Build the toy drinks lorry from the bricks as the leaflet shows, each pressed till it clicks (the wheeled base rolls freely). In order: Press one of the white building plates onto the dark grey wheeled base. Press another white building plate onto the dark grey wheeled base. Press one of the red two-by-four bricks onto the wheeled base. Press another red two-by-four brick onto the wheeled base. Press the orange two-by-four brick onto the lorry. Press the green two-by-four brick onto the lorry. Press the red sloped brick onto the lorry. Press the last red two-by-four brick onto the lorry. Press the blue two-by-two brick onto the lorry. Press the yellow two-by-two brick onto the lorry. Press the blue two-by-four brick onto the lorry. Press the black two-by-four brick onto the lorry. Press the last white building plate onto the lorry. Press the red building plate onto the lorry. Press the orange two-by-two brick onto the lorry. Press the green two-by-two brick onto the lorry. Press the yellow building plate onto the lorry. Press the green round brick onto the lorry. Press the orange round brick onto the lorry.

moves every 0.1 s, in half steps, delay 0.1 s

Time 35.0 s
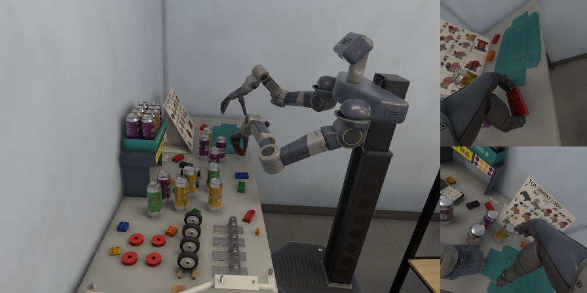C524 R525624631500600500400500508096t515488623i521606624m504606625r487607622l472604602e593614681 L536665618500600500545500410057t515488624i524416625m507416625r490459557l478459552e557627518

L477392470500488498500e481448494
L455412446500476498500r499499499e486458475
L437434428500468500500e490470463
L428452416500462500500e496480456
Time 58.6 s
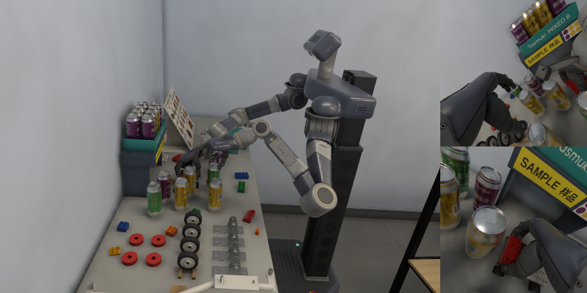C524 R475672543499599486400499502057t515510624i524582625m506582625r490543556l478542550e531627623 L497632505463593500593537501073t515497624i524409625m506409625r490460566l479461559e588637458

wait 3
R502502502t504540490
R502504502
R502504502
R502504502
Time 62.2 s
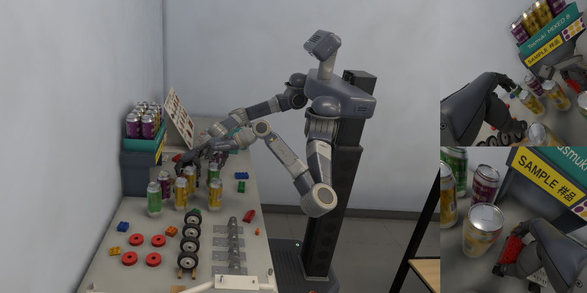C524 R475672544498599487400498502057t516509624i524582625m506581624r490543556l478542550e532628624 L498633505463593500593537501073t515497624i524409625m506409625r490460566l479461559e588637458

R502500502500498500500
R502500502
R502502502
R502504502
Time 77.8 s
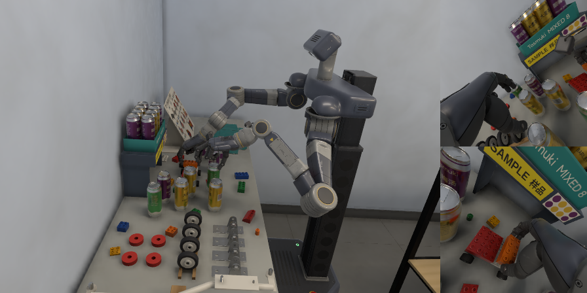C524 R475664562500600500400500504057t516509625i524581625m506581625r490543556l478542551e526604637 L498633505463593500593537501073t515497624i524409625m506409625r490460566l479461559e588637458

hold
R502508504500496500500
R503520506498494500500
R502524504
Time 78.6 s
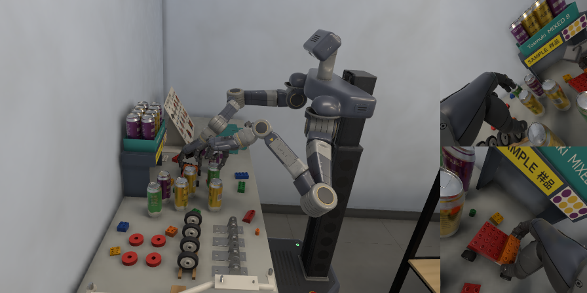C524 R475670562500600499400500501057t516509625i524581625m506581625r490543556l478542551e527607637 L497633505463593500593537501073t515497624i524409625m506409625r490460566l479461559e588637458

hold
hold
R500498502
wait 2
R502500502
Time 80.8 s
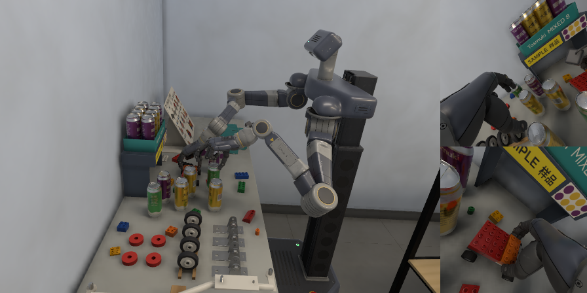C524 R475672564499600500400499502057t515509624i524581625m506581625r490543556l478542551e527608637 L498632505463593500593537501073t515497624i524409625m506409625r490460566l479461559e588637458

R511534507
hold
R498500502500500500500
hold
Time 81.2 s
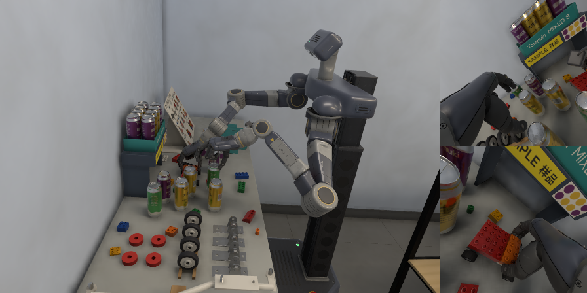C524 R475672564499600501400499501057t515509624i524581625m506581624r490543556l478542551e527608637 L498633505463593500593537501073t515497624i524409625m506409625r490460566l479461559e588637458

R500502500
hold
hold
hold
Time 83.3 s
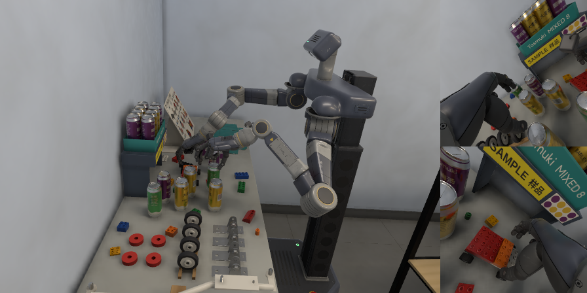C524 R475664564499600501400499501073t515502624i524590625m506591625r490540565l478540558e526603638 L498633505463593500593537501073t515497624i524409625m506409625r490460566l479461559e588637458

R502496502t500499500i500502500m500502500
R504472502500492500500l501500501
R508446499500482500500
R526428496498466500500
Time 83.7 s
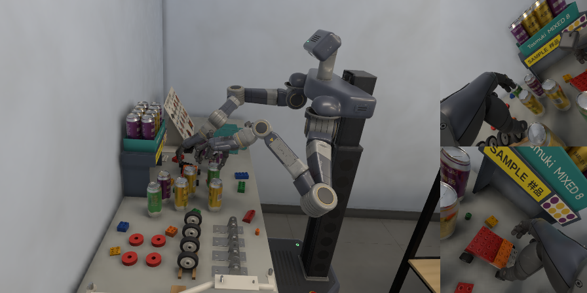C524 R475660564499600501400499497075t515502624i524592625m506592625r490540566l478540559e527601640 L497633505463593500593537501073t515497624i524409625m506409625r490460566l479461559e588637458

R547424490498450498500e508466543
R571432481500444500500e510466541 Le500498500
R588446476500444500500e511478535
R600464471500446498500e509490527
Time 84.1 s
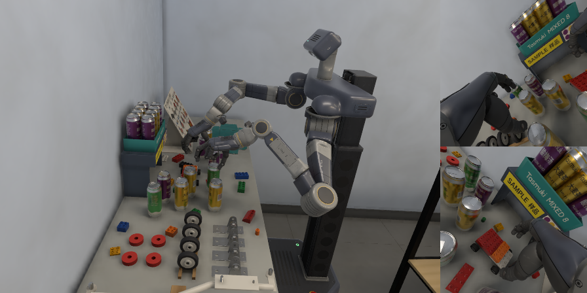C524 R487645560499600501408499461076t515502624i524592625m506592625r490540566l479540560e529594649 L498633505463593500593537501073t515497624i524409625m506409625r490460566l479461559e588637458

R605478468500446498500e505496516
R609490468500446498500e503502510
R612504469500448498500e500516502
R608516470500448498500e498522496
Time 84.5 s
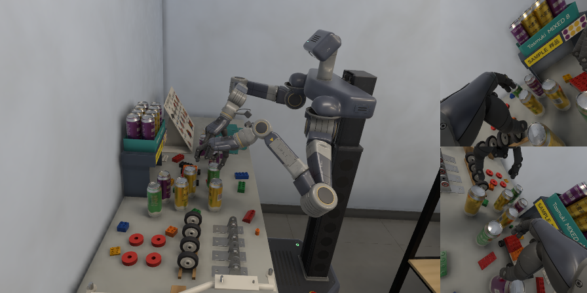C524 R510641553499600500431500427076t515502624i524592625m506592625r490540566l479540560e530595651 L498633505463593500593537501073t515497624i524409625m506409625r490460566l479461559e588636458

R602530470500444498500e497528490
R586546474500444498500e497538492
R568558480500446498500e499548492
R545576490500454498500e504554496
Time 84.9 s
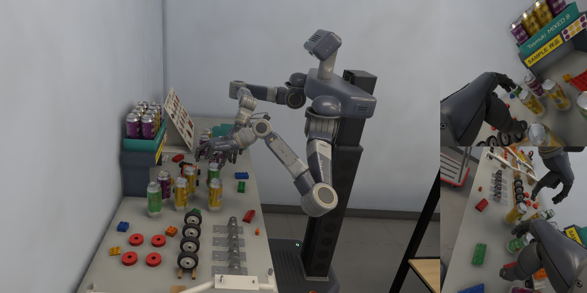C524 R530649547500600501467500406076t515502624i524592625m506592625r490540566l479540560e529602649 L498633505463593500593537501073t515497624i524409625m506409625r490460566l479461559e588636458

R522588496498464498500e506550503
R508582501498480500500e508546503
R502564502
R502534502500500500500
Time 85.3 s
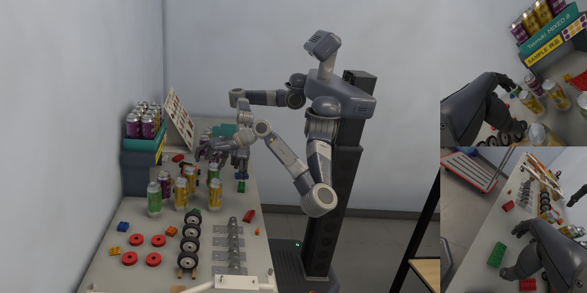C524 R534666545500600500488500401076t515502624i524592625m506592625r490540566l479540560e530612649 L497633505463593500593537501073t515497624i524409625m506409625r490460566l479461559e588636458

R502510502
hold
hold
hold
R500524502
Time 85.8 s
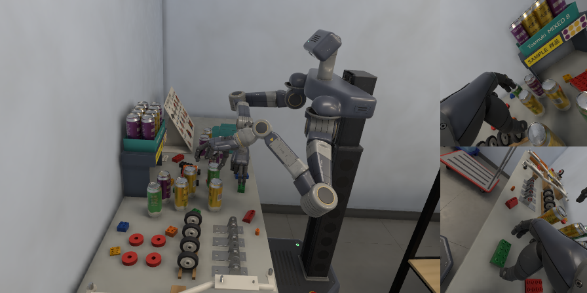C524 R534669545500600500488500401076t515502624i524592625m506592625r490540566l479540560e531613649 L498633505463593500593537501073t515497624i524409625m506409625r490460566l479461559e588636458

R500546500
R502548500
R502538502
R502524502e502508500
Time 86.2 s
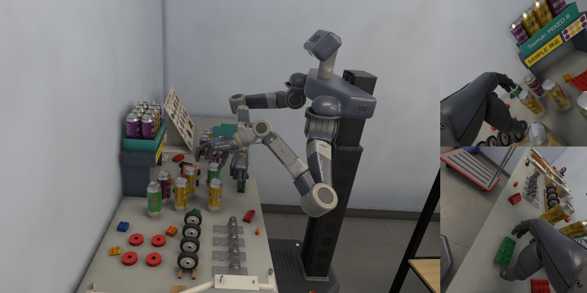C524 R534678545501600500488500401076t515502624i524592625m506592625r490540566l479540560e532619648 L497633505463593500593537501073t515497624i524409625m506409625r490460566l479461559e588636458

R502512502
hold
R502500502
hold
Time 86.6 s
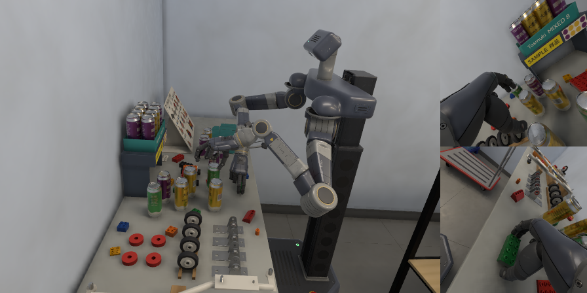C524 R534681545500600500488500401076t515502624i524592625m506592625r490540566l479540560e532619648 L498633505463593500593537501073t515497624i524409625m506409625r490460566l479461559e588636458

hold
Rt500507500i500495500m500495500
hold
Rt500507500i500495500m500495500
Rt500506500i500495500m500495500
Rt500505500i500495500m500495500
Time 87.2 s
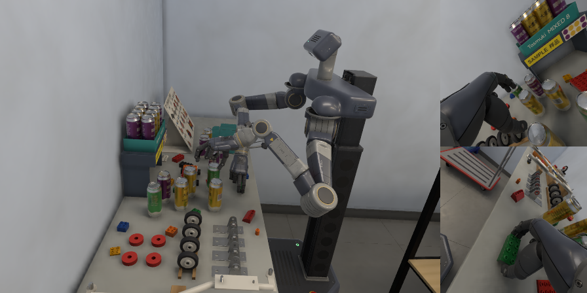C524 R534681545500600500488500401063t515509624i524587625m506587625r490540566l479540560e532619648 L497633505463593500593537501073t515497624i524409625m506409625r490460566l479461559e588636458

Rt500505500i500495500m500495500
Rt501507500i500497500m500497500
Rt502523498i499490500m500491499r500500497l500500498
Rt503537492i499483498m499484497
Rt503540490i498481498m499482496r500500497l501500497
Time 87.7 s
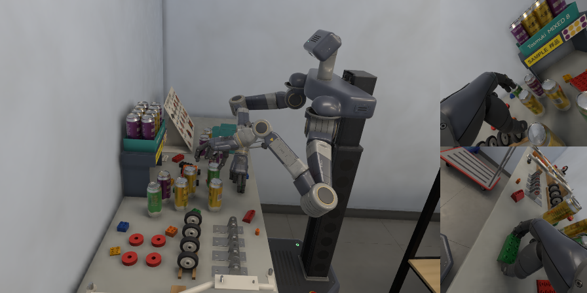C524 R534681545500600500488500401058t515512624i524585625m506585625r490540564l479540558e532619648 L498633505463593500593537501073t515497624i524409625m506409625r490460566l479461559e588636458

Rt503540490i498479497m499480496r500500497
Rt503539490i498478497r500500497l501500498
Rr500500497l500500498
Rr500500497l500500498
hold
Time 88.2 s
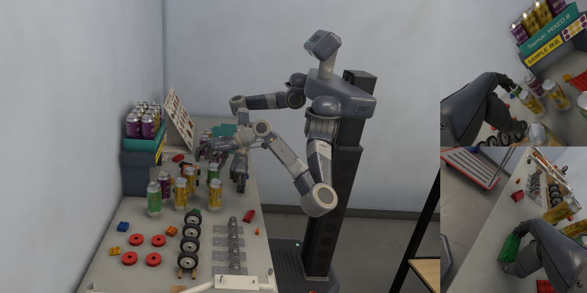C524 R534681545500600500488500401057t515512625i523584625m506584625r490540560l479540555e532619648 L498633505463593500593537501073t515497624i524409625m506409625r490460566l479461559e588636458

R500484502500502500500r500501497l500501498
R500454502500506500500
R496420504500516500500
R487398509500528500500t502539489i499479497r499501498l500501498e490450505
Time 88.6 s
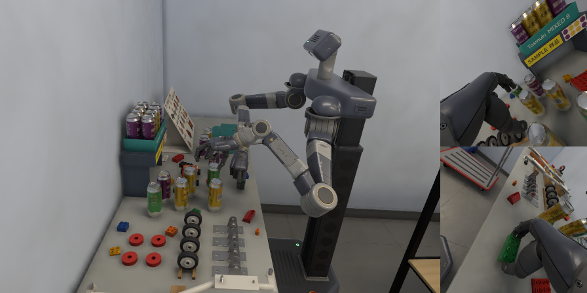C524 R534671545501600500482500402057t515512625i523584625m506584625r490541558l479541553e531615649 L497633505463593500593537501073t515497624i524409625m506409625r490460566l479461559e588636458

R473388515500538500500e491440507
R458392520500542500500e493438513
R442402527500544500500r500502499e498440516
R427416537500546500500
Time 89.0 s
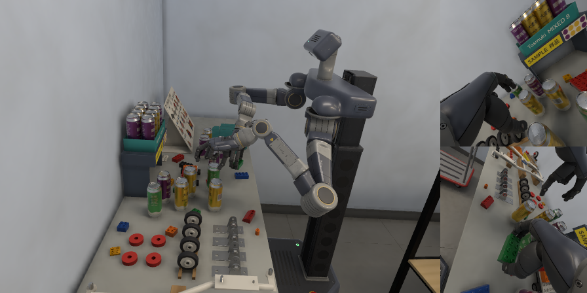C524 R524648550501600500453500412057t514512624i524584625m506585625r490542556l478542551e530602651 L498633505463593500593537501073t515497624i524409625m506409625r490460566l479461559e588637458

R416432542500548500500
R406450547500550500500
R398472550500552500500e505474510
R394494550502552500500e503480506
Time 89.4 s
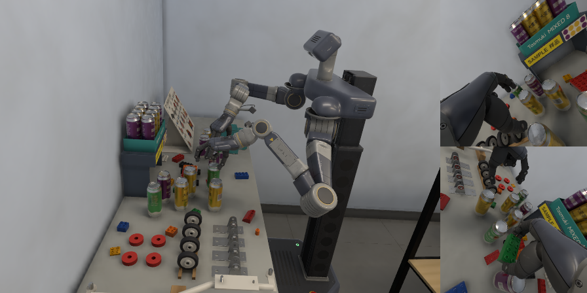C524 R504637559501600499423500436057t514512624i524584625m506585625r490543556l478542551e531595655 L497633505463593500593537501073t515497624i524409625m506409625r490460566l479461559e588637458

R398518550502554500500e497498494
R404538547500554502500e495514488
R415564540500556502500e492524481 Le498502500
R435588532500556502500e489538469
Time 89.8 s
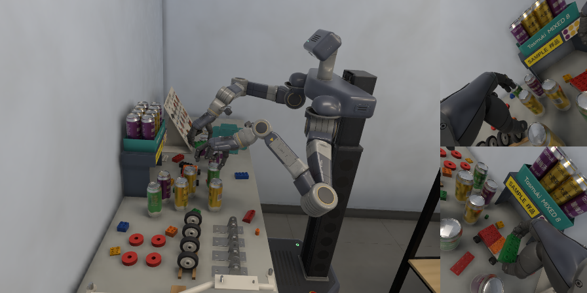C524 R482645569502600499404501473057t514512624i524584625m506585625r490543556l478542551e530597653 L498633505463593500593537501073t515497624i524409625m506409625r490460566l479461559e588637458

R458592520500548502500e491540471
R483582510500534502500e494536474
R498554504500520502500e496528482
R502524502
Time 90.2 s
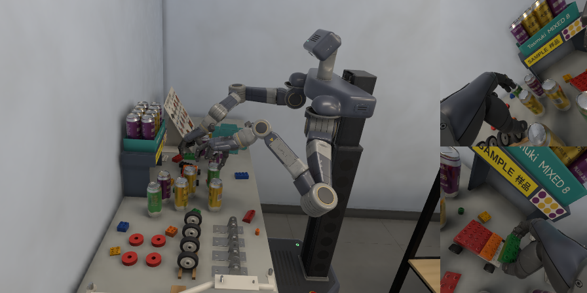C524 R476662572501600499400501500057t514512624i524584625m506585625r490543556l478542551e529604648 L497633505463593500593537501073t515497624i524409625m506409625r490460566l479461559e588637458

hold
hold
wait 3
R504498500
hold
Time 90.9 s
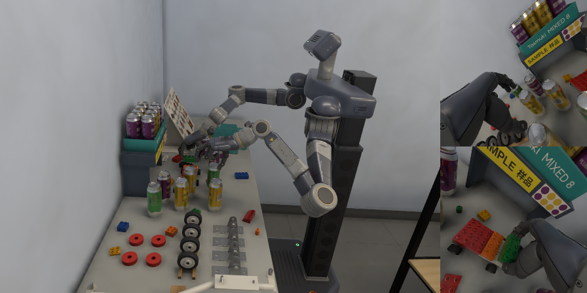C524 R476663572500600499400500500057t514512624i524584625m506585625r490543556l478542551e529605647 L497633505463593500593537501073t515497624i524409625m506409625r490460566l479461559e588637458

R502498500
hold
hold
R502510504500502500500
R500522504500504500500
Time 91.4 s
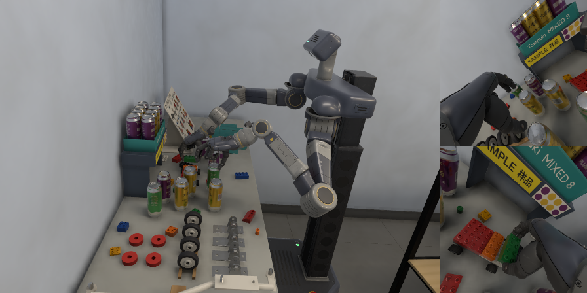C524 R476663572500600499400500501057t514512624i524584625m506585625r490543556l478542551e529605647 L498633505463593500593537501073t515497624i524409625m506409625r490460566l479461559e588637458

R500530502
R502532500
R502520502
hold
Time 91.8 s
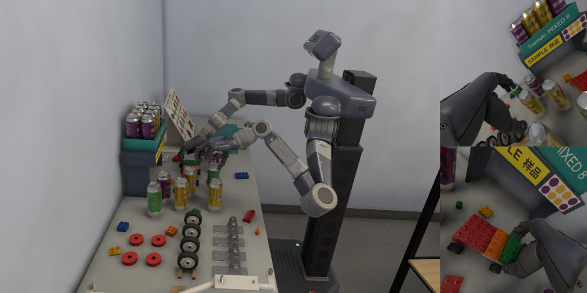C524 R476669572501600499400501502057t514512624i524584625m506585625r490543556l478542551e529609646 L497633505463593500593537501073t515497624i524409625m506409625r490460566l479461559e588637458

hold
Rt504539489m500480495
hold
R502500500
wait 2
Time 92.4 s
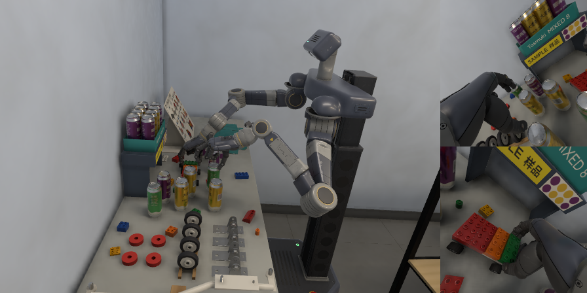C524 R476670572501600499400501502057t514512624i524584625m506585625r490543556l478542551e529609646 L497633505463593500593537501073t515497624i524409625m506409625r490460566l479461559e588637458

hold
R502502502
R502504502
R502504502
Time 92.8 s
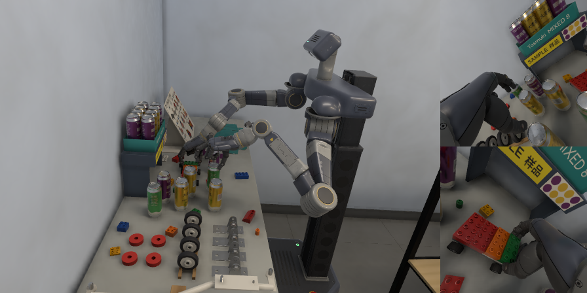C524 R476670572501600499400501502057t514512624i524584625m506585625r490543556l478542551e529609646 L498633505463593500593537501073t515497624i524409625m506409625r490460566l479461559e588637458

R502504502
R504508502
R504512504502500500500
R505516506502500498500e500502498
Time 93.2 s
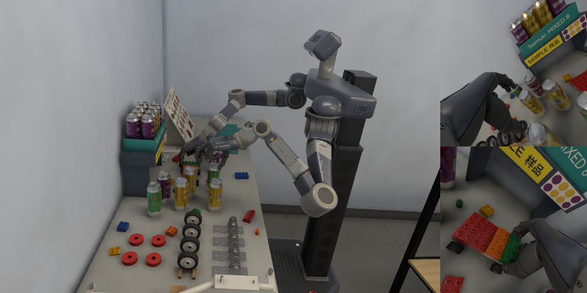C524 R476671572500600499400500502057t514512624i524584625m506584625r490543556l478542551e529610646 L498632505463593500593537501073t515497624i524409625m506409625r490460566l479461559e588637458

R507520505e500502498
R507524507502500498500
R509526507
R509528507502500496500
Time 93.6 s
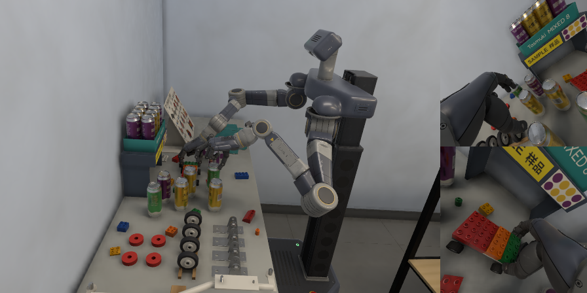C524 R476672573500600500400500502057t514512624i524584625m506585625r490543556l478542551e529609646 L498633505463593500593537501073t515497624i524409625m506409625r490460566l479461559e588637458

R511530507
R511534507504500496500
R511534505
R500500500498500500500
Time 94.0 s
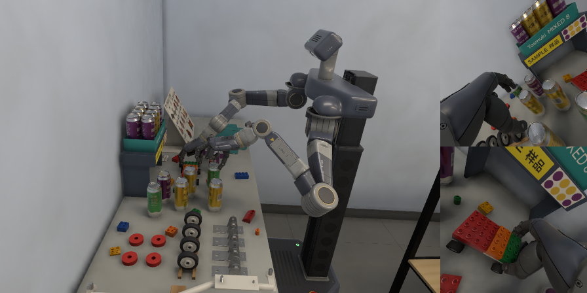C524 R476672573499600501400499502057t514513624i524585625m506585624r490543556l478542551e529610646 L498632505463593500593537501073t515497624i524409625m506409625r490460566l479461559e588637458

hold
hold
hold
hold
